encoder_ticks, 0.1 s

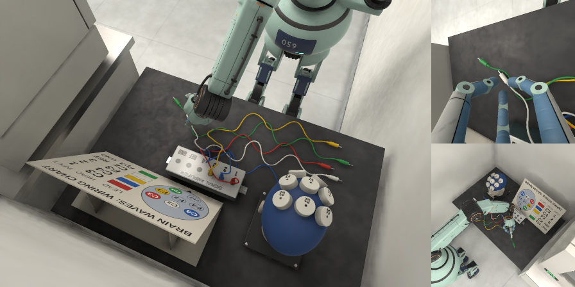R joints 11 52 79 -30 60 -47, 493 -216 69, -30 -41 -86, 49 71 -50, 20, tips 0 -18 147, 15 9 146, -16 9 147. Torso joints 287. Base. Camera 897 37 839, -39 -17 -91, -39 92 -1
2172,2636,2944,1704,2732,1518,20,0,-18,147,15,9,146,-16,9,147,287,0,0,2048

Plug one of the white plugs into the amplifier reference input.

2143,2708,2824,1695,2862,1578,20,0,-18,147,15,9,146,-16,9,147,287,0,0,2048
